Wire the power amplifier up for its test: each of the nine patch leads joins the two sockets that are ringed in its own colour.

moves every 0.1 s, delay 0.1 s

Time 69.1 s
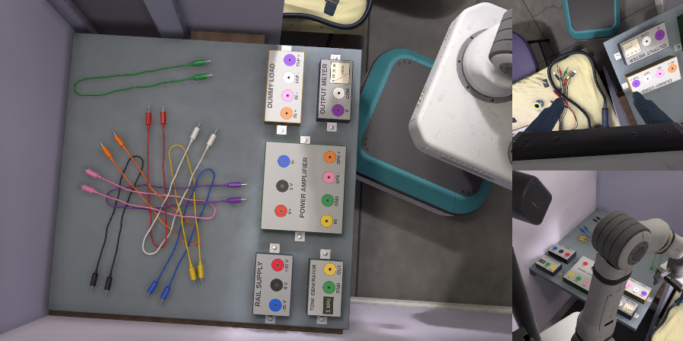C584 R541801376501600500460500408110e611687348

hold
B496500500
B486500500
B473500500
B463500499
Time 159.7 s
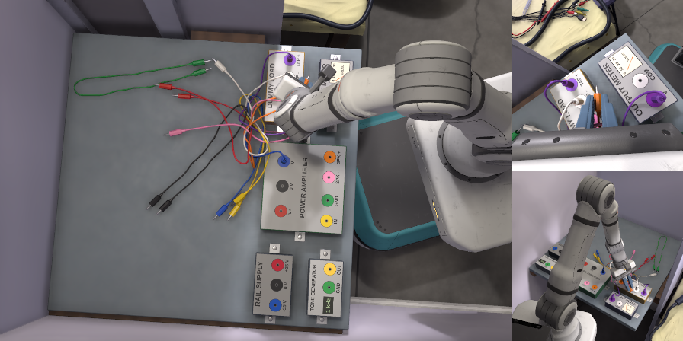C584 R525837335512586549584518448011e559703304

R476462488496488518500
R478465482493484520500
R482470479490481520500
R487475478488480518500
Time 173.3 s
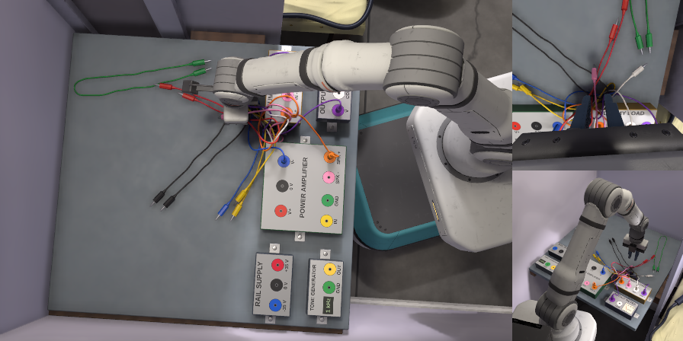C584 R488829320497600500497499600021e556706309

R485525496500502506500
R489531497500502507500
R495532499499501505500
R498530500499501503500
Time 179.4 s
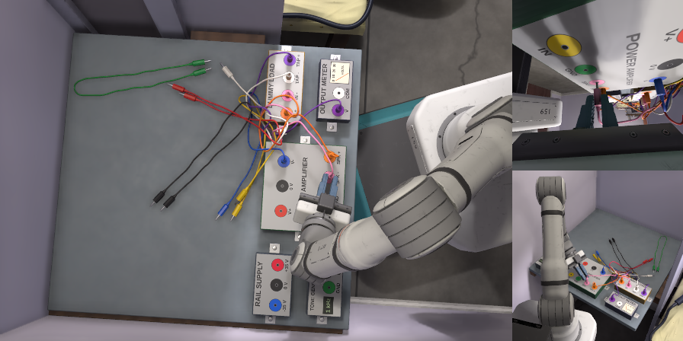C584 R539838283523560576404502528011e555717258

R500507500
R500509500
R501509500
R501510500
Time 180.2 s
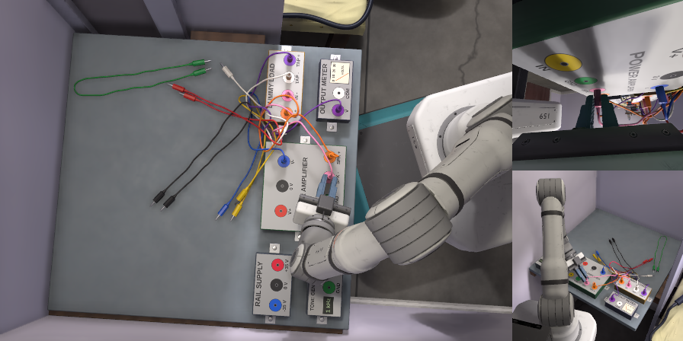C584 R539842283523559578404501527011e553721256

R501497501
R501496501
hold
hold
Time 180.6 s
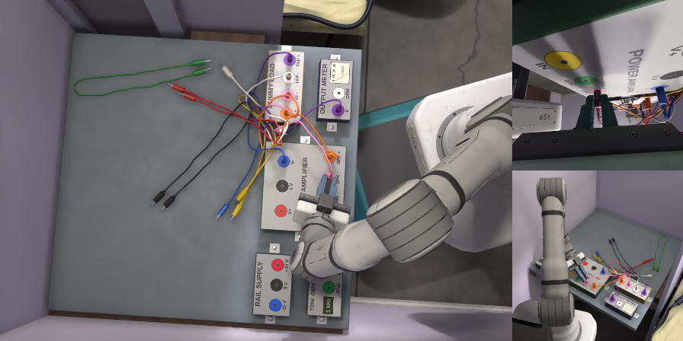C584 R539842283523561576404502528011e553719258

hold
R500500500500500500500
hold
hold
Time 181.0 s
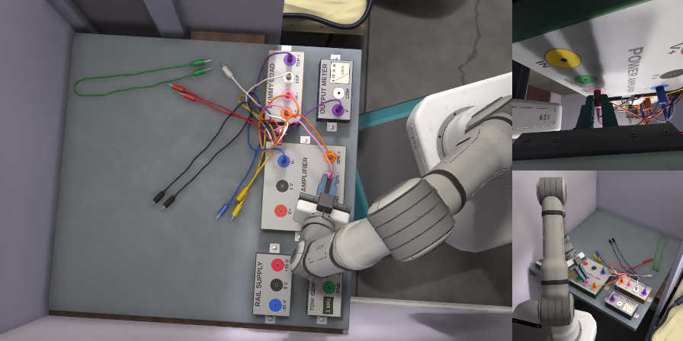C584 R539842283523561576404502528011e554719258

hold
R501500500500500500510
hold
hold
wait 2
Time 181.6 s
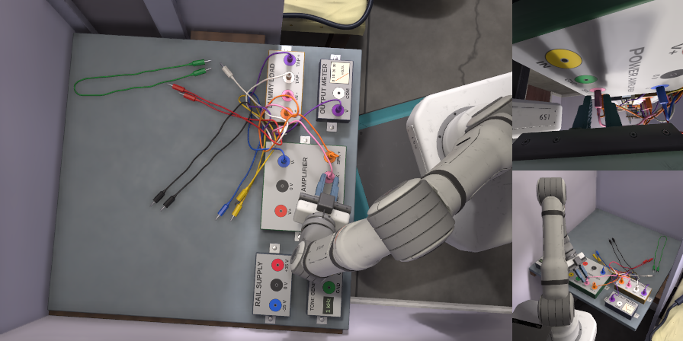C584 R540842283523561576404502528021e553719257

hold
R499498498
R498493494501500500500
R497488489
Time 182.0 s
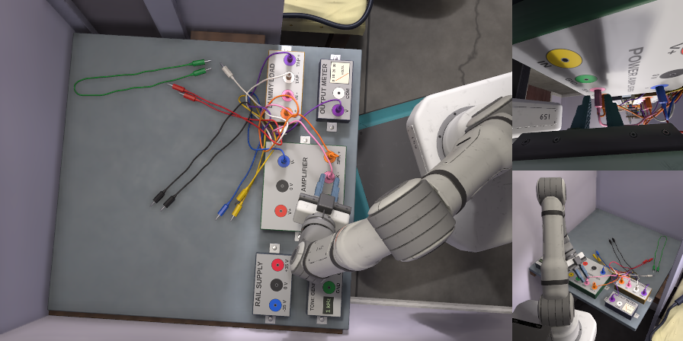C584 R539841283523561576404502528021e554719257

R495484483
R494480482499500501500
R491473485496500505500
R486468490490503507500
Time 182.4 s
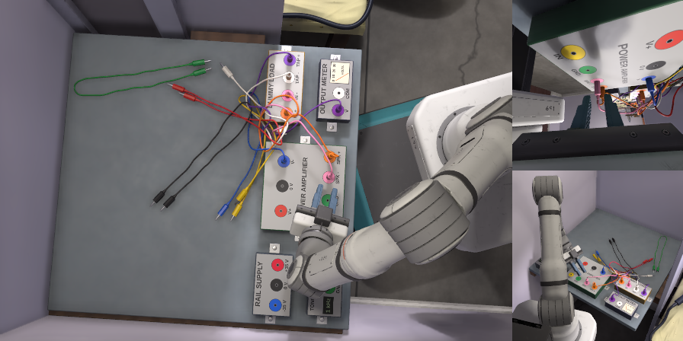C584 R537834276522562575404500528021e558716257

R478466492483508508500
R471471494477512507500
R467478496474513505500
R466484498473513504500
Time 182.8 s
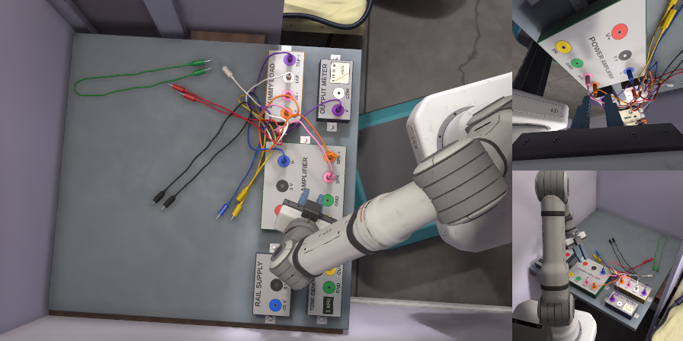C584 R527821272523582553408500540021e566704270

R465489499473512504500
R463492499473511506500
R461495500472509508500
R459497501473508510500
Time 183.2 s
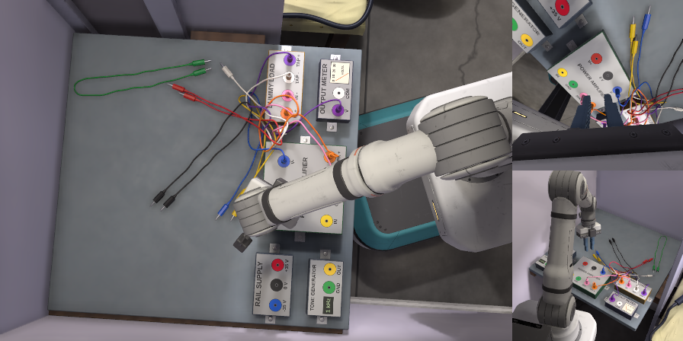C584 R511816271522597512416513553021e567700284

R456500503474508512500
R453504503475508514500
R449507504477508518500
R446511505480508520500
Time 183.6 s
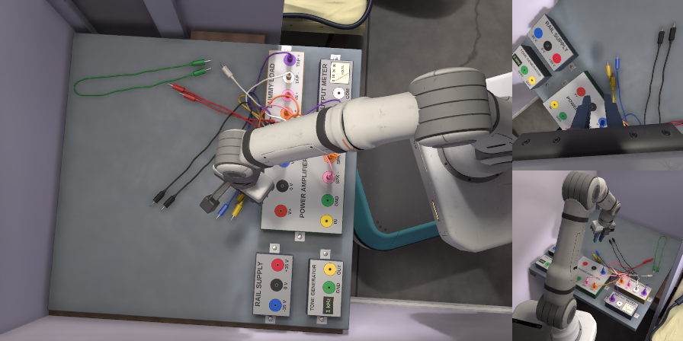C584 R492817272503596473420519557021e563701294

R445517506485508521500
R445524507491508520500
R449530507496508517500
R457534506499507513500
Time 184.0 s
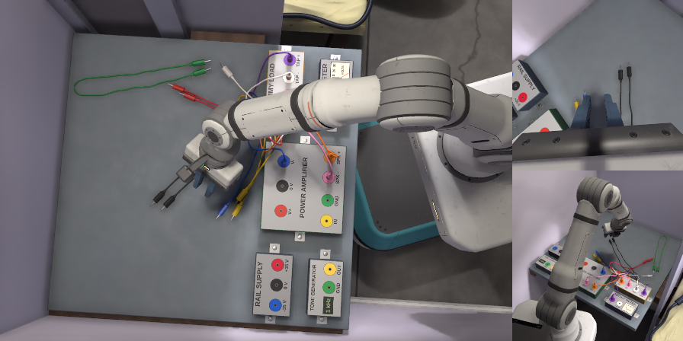C584 R468825275472586457423507563021e553708300

R469536504500505508500
R480534502501503504500
R490527500501501501500
R497519498500500499500
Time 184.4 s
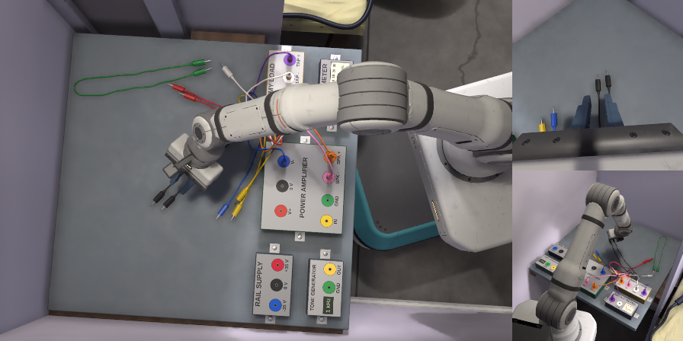C584 R456839277461582459427499568021e541719301

hold
R500503499
hold
R501500500
R497500498499500501496
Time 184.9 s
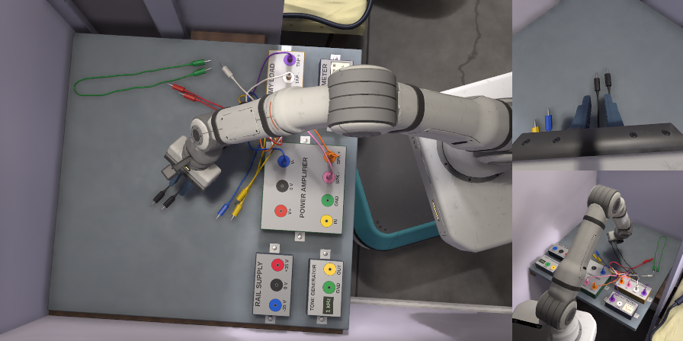C584 R456843277462583459427500568021e537722301

R487501495497500503500
R478505492495500505500
R474510491492500508500
R477513491490500509500
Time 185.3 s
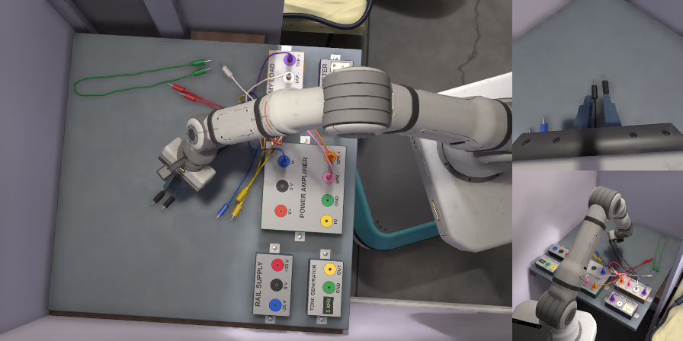C584 R451844275459579456427500568017e535726301

R485515494489499510500
R492516497491499508500
R496515500495500505500
R499512500
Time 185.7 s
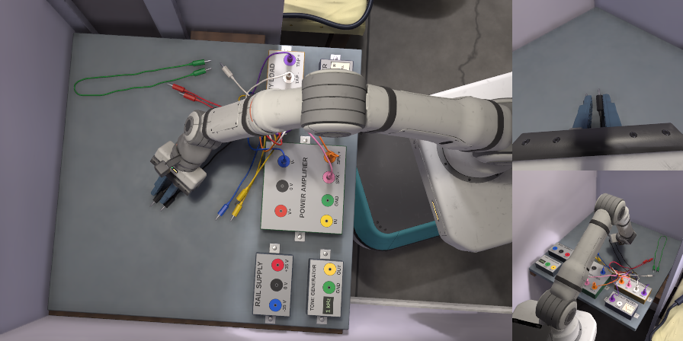C584 R444850272450567445426500567017e528736303

R501508500
R500504500
hold
hold
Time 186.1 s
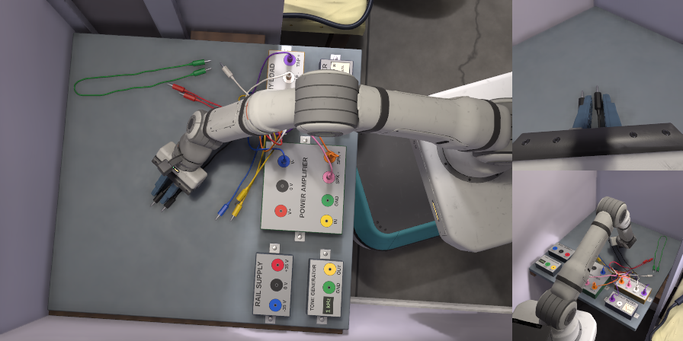C584 R443854272449565444426500568017e526739303

R501500500500500500483
hold
hold
hold
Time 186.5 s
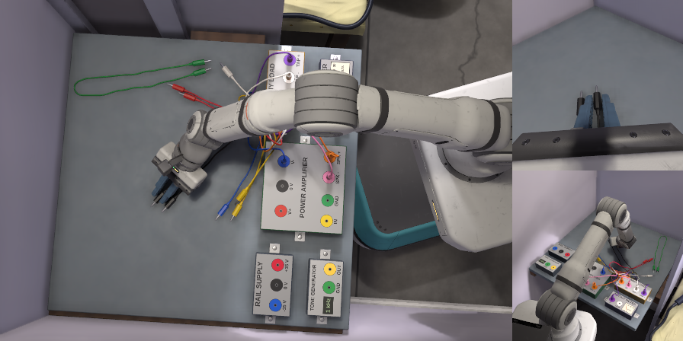C584 R443854272449565444426500568012e526739303

hold
hold
R502489500500500501500
R505478500501500502500
R512467501503500502500
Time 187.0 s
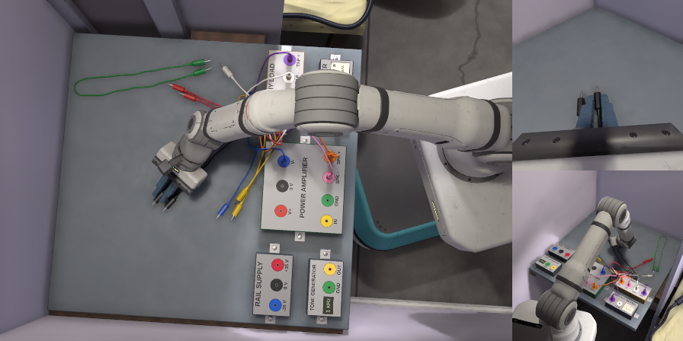C584 R443853272448565444426500568011e527738303

R521462501506500502500
R531461502511500502500
R539463502516499502500
R545468502521498501500
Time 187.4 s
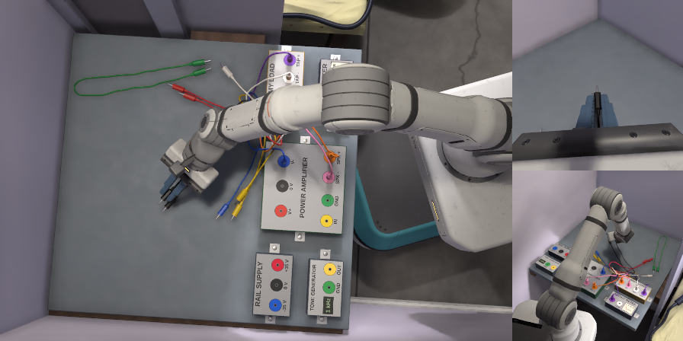C584 R452837273446568450427491567011e538722301

R548473503524497501500
R550478503527495500500
R550482503528493499500
R548487503529492498500
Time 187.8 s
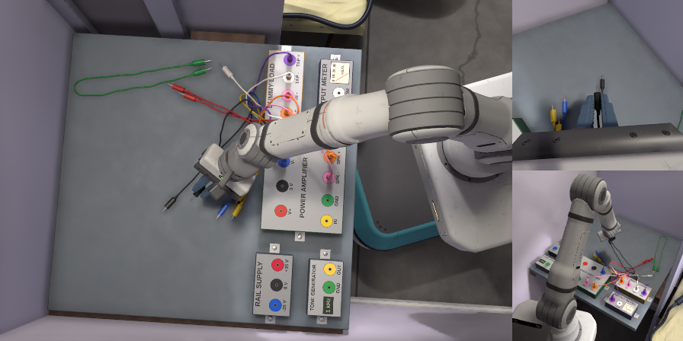C584 R472825274446580473424468556011e558703295

R545491503529491496500
R541495502529490494500
R539498502528490492500
R536501502527490491500
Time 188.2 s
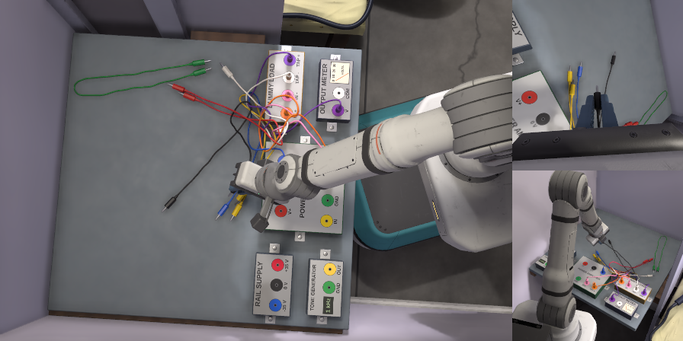C584 R491820276451587501416453528011e574695289

R532502503527490489500
R528504503526490487500
R524507502525490486500
R521512502524491484500
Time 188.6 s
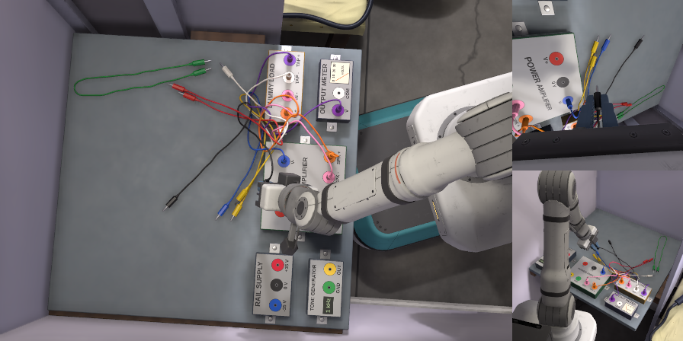C584 R505821277463588530408462498011e577695283

R517516502523493483500
R512522501520495484500
R508526501515496487500
R505525501509498491500
